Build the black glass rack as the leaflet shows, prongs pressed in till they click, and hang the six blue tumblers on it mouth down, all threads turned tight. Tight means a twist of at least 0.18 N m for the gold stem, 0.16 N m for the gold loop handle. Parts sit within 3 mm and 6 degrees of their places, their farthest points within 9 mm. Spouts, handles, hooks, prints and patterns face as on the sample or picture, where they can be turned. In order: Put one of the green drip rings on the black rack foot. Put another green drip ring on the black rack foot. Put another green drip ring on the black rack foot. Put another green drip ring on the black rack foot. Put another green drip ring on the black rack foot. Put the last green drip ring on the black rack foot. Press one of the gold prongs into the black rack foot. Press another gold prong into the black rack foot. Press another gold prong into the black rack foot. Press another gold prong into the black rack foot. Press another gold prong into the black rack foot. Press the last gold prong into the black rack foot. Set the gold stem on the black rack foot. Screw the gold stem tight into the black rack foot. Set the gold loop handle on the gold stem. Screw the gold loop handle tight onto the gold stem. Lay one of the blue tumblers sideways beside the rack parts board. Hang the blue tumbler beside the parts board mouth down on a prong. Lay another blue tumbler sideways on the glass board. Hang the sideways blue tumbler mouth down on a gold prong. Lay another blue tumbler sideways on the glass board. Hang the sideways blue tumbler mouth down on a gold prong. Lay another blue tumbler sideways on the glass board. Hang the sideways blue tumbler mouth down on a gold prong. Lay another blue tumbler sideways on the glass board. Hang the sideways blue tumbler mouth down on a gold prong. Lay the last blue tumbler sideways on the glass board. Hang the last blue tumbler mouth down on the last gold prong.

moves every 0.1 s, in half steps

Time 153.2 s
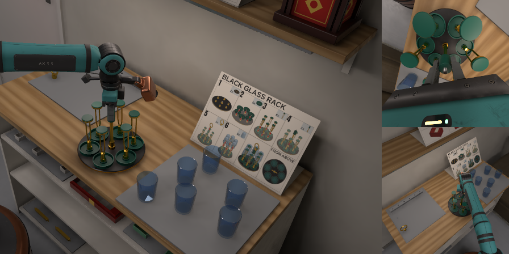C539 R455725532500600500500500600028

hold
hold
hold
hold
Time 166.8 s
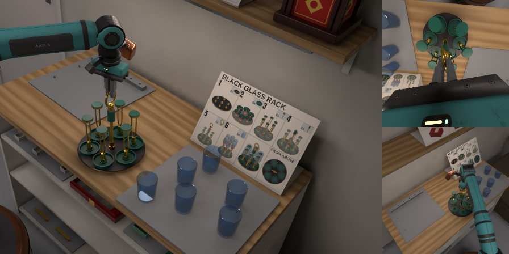C539 R455702532500600500412500547007

R496502501500648500500
R496502501500648500500
R496502501498646501500
R496502501498646501500
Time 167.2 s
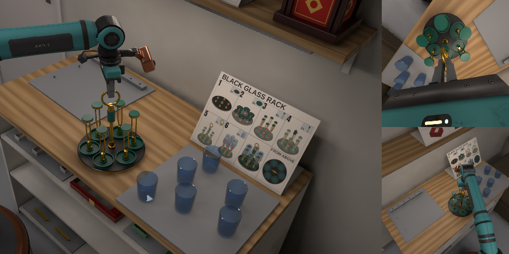C539 R455702532500600501474500597007

R497502500498646501500
R497502500500646500500
R497502500500646500500
R497502500500648500500
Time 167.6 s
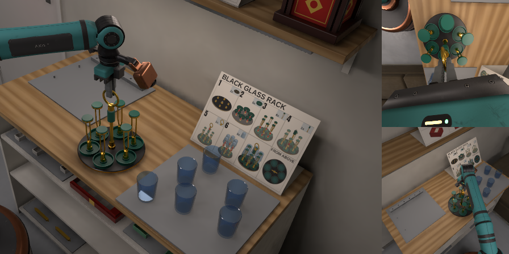C539 R455702532501600500553499585007

R497502500501648502500
R497502500501648502500
R497502500501646502500
R497502500500646503500
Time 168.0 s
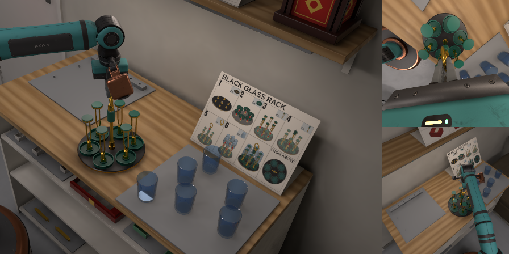C539 R455702532501600500598499519007

R497502500501646502500
R496502498501646502500
R496502498501646502500
R496502498501640502500
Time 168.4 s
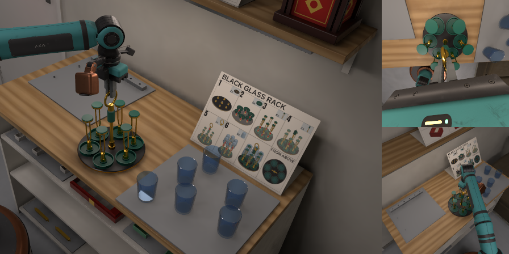C539 R455702532500600500581500442007

R497502500501602502500
R497502500500550500540
R497502500500478500540
R496500498500420500540
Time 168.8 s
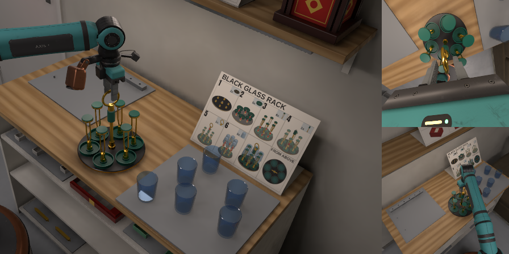C539 R455703532500600500565500424048

R494496499500382500540
R496496498500366500527
R497496500500362500500
R497498500500360500500
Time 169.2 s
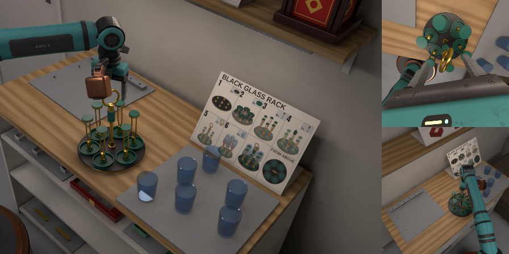C539 R454702532500600500599500488082

R497498500500360500500
R496498501500360500500
R497496500500362500500
R497496500502362499500
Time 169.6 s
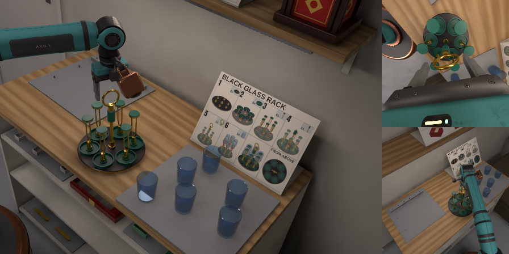C539 R454703532499600500579501562082

R497496500502362499500
R496498498502360499500
R496498498502360499500
R497498500502360499460
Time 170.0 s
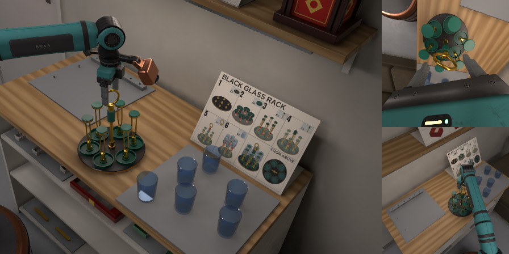C539 R454703532500600500512500599082

R497496500502362499460
R497496500500368500460
R497496500500404500460
R497498500500454500468
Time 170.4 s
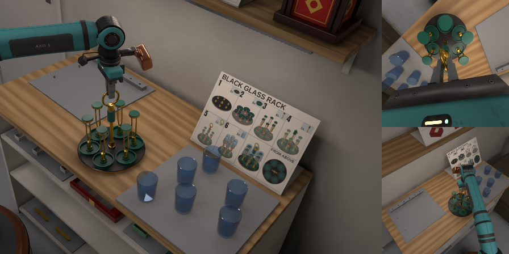C539 R454702532500600500447500585007

R497498500502524499500
R497498500502582499500
R497498500500620500500
R497498500500636500500
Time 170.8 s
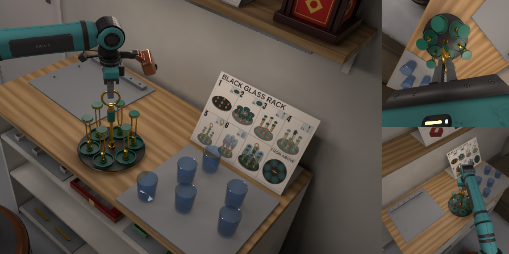C539 R454702532500600500486500599007

R497498500500640500500
R497498500500640500500
R497498500500640500500
R497498500500638500500
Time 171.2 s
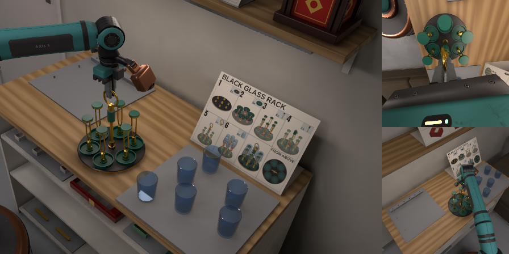C539 R454702532500600500561500580007

R496498498500638500500
R496498498498638501500
R496498498498640501500
R496498498498640501500
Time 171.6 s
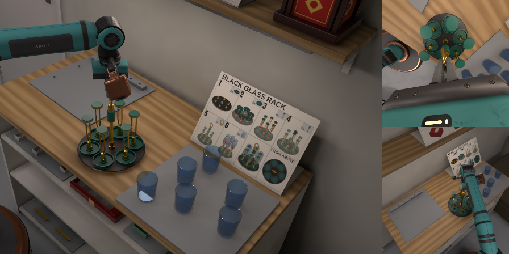C539 R454703532500600500599500514007

R496498498500640500500
R496498498500640500500
R496498498500640500500
R494498499500632500500
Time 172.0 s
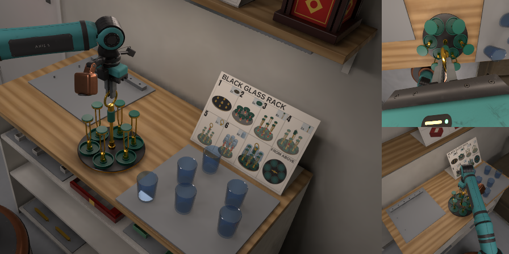C539 R455703532501600500579500439007

R494498499501594502500
R494498499501552502500
hold
hold
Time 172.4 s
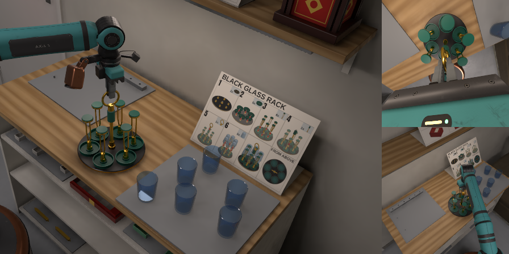C539 R455703532500600500556500417007

hold
hold
R494498499500456500540
R494498499500412500540
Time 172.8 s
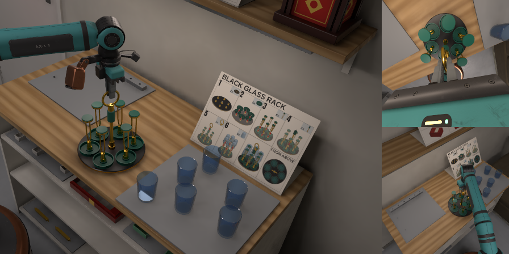C539 R454703532500600500564500423019

R494498499500376500540
R497498500500364500540
R499498498500362500534
R499498498500360500500
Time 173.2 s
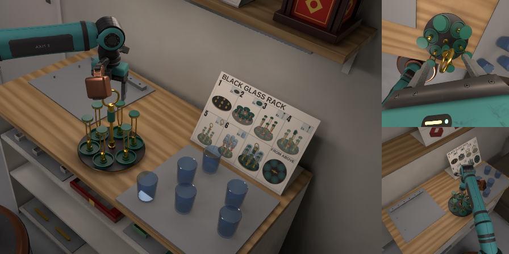C539 R454703532500600500599500487082

R497496500499360498500
R497496500499360498500
R497496500499360498500
R496498498500362500500
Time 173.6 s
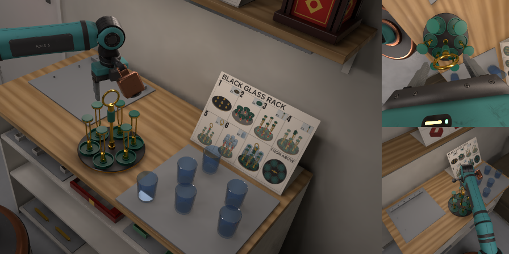C539 R454703532500600499579500562082

R496498498502362499500
R496498498502362499500
R497496500502360499500
R497496500500360500460
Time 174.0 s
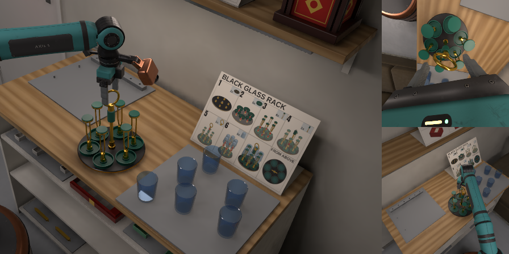C539 R454703532500600500512500599082

R497498500500360500460
R497498500500368500460
R496498498500406500460
R497496500500454500464
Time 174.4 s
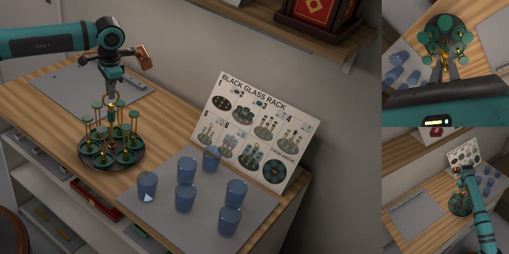C539 R454703532500600499447501585008

R499496498502524499500
R497496500502582499500
R497496500502620499500
R497496500500636500500
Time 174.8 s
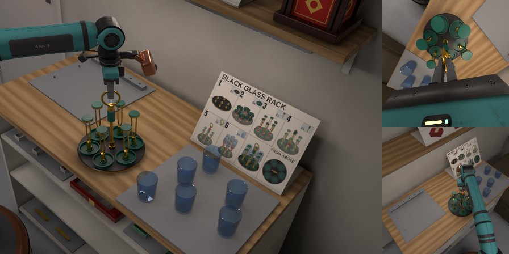C539 R454703532500600500486500599007

R497496500500640500500
R497496500500640500500
R497498500500640500500
R497498500500638500500
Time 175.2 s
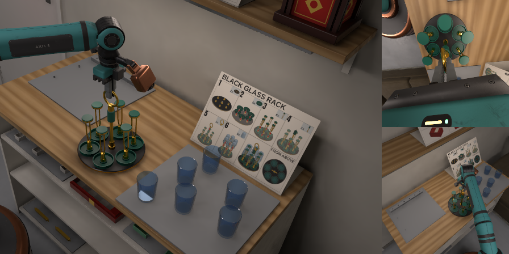C539 R454703532500600500561500580007

R497498500500638500500
R497498500500638500500
R496498498500640500500
R496498498500640500500
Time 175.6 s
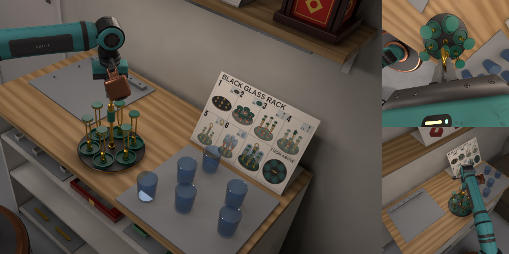C539 R454703532500600500599500514007

R496498498500640500500
R496498498500640500500
R496498498500640500500
R496498498501632502500
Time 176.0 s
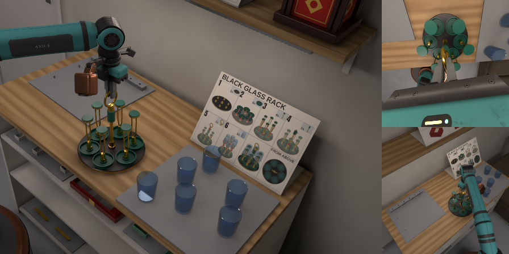C539 R455703532501600500580499439007

R494498499501596502500
R494498499501546502540
R494496499500476500540
R494496499500418500540
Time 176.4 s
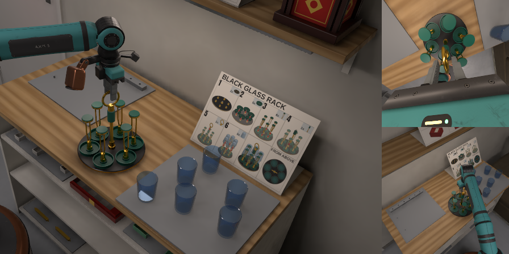C539 R454703532500600500565500424041

R497496500500380500540
R499498498500364500534
R499498498500362500500
R496498498500360500500
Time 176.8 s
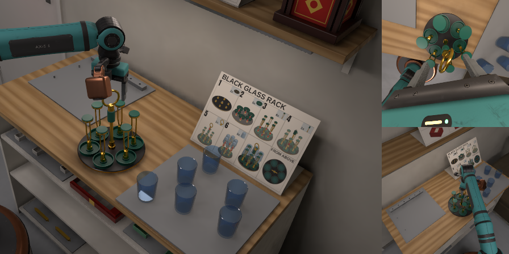C539 R454703532500600500599500488083

R496498498500360500500
R497498500500360500500
R497498500499362498500
R497496500500362497500
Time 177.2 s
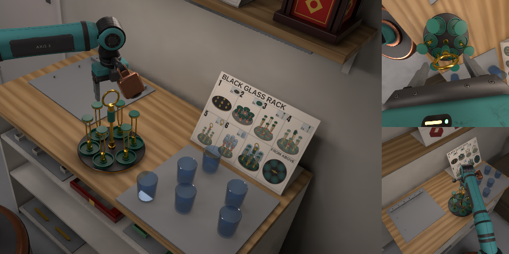C539 R455703532499600500579501562083

R496496498502362499500
R496496498502360499500
R497498500500360500500
R497498500500360500460
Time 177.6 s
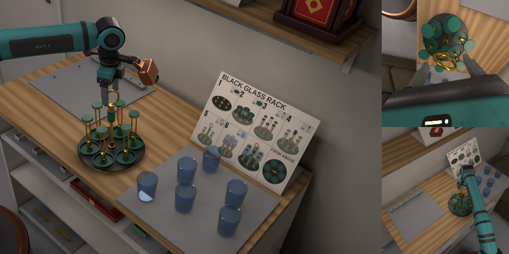C539 R454703532500600500512500599083

R497498500500362500460
R497496500502368499460
R496496498502406499460
R496496498502446499460
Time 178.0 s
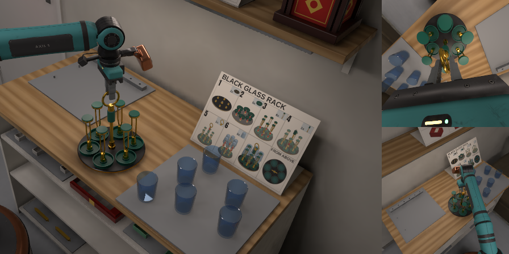C539 R454703532500600500447500585010

hold
hold
hold
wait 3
R497498500500544500500
